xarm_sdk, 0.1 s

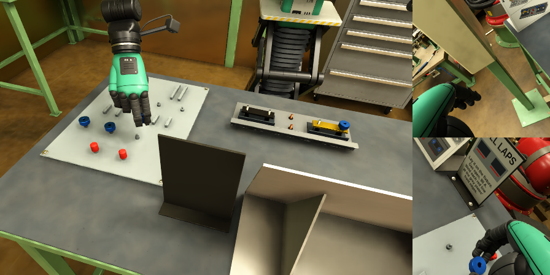R 603 -433 70, 0 0 -100, 95 31 0, 18, tips 15 30 124, 24 64 125, 6 63 125, -10 43 56, -22 42 51. L 352 481 229, 0 0 -100, -100 0 0, 96, tips 15 12 123, 21 -106 124, 4 -106 125, -13 -107 122, -28 -104 102. Base. Camera 1056 -263 457, -72 -3 -69, -10 99 6
right.set_servo_cartesian([602.7, -433.2, 69.9, 180.0, 0.2, 108.0])
right.set_gripper_position(161)
right.move_thumb(15.3, 30.5, 124.4)
right.move_index(24.2, 64.2, 125.3)
right.move_middle(6.5, 63.1, 125.5)
right.move_ring(-9.8, 42.7, 55.7)
right.move_little(-21.8, 42.1, 51.0)
left.set_servo_cartesian([351.9, 480.7, 229.3, -179.9, -0.1, -90.0])
left.set_gripper_position(850)
left.move_thumb(15.0, 12.0, 123.1)
left.move_index(21.1, -105.6, 124.2)
left.move_middle(4.0, -106.2, 125.3)
left.move_ring(-12.6, -106.9, 121.5)
left.move_little(-28.1, -104.4, 102.2)
base.move(0.0, 0.0, 0.0)

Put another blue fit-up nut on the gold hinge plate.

right.set_servo_cartesian([594.0, -390.5, 77.9, 179.9, -0.3, 118.5])
right.set_gripper_position(27)
right.move_thumb(16.3, 40.4, 121.2)
right.move_index(23.1, 60.1, 124.1)
right.move_middle(6.4, 58.2, 123.5)
right.move_ring(-10.2, 42.2, 56.1)
right.move_little(-21.0, 41.2, 51.8)
left.set_servo_cartesian([352.0, 481.0, 229.1, -179.9, -0.1, -90.0])
